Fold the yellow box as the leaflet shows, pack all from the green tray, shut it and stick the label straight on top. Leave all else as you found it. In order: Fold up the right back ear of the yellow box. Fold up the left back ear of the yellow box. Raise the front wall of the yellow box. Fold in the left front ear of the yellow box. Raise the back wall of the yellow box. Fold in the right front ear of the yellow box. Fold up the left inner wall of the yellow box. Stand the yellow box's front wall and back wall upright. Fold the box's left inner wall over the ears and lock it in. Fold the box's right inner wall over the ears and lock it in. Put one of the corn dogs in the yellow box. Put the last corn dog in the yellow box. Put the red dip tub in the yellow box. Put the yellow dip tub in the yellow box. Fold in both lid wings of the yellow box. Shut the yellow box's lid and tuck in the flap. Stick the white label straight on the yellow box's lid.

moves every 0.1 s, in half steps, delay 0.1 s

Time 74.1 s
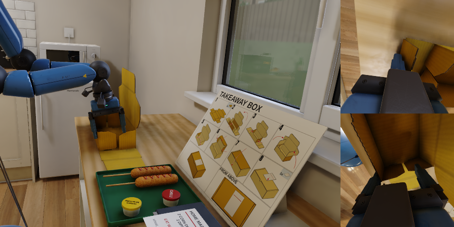C515 R452589490516599505593483533094e376537444 L430601576513599505537500407000e350532544

L507486492
L510474491
L512468485
R494536498 L514466480
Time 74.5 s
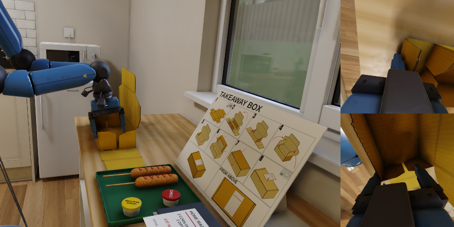C515 R452589490516599504593483533094e376536444 L430599575512599506537501407000e349533543

L519464473499500497500
L521466467501500492500
L523470462505500482500
R506504500499500502500 L503514508499500504500
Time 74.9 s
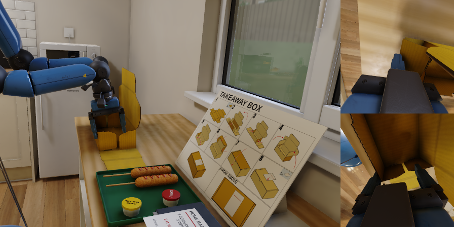C515 R452589490517598505593482533094e376537444 L431591571515599507537501407000e348533541

hold
hold
hold
R496502499
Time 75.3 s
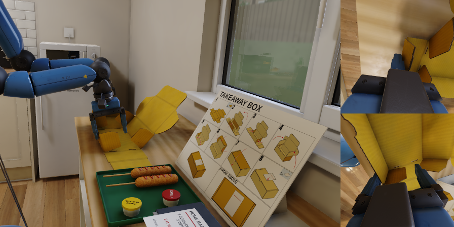C515 R453589490517598504593482532094e376537444 L432593572513599507537501407000e349533542

hold
hold
hold
hold
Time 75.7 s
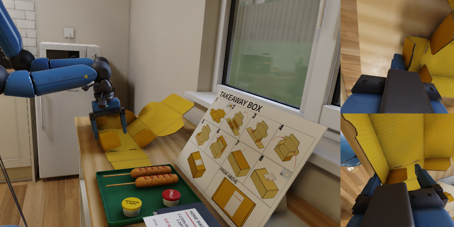C515 R453589490516599504593483533094e376536444 L432592572513599507537501407000e349533542

R493456502502504501500 L508452512
R487416506504512501500 L517404522500504500500
R494430517508538501500 L530392518506518500500
R507464531515566501500 L536410507513538501500
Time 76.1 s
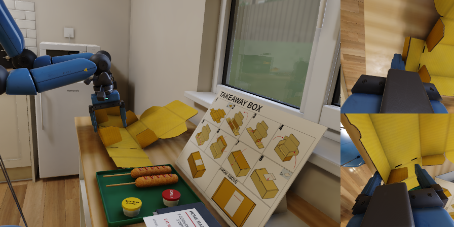C515 R452580490516599505594483528094e376536444 L434582574513599506536501407000e351532543

R518486537518578503500 L545444494517558500500
R520498536520580503500 L551474483522572500500
R520500536520582503500 L552490477523580500500
R520502538520582503500 L551492475523580500500
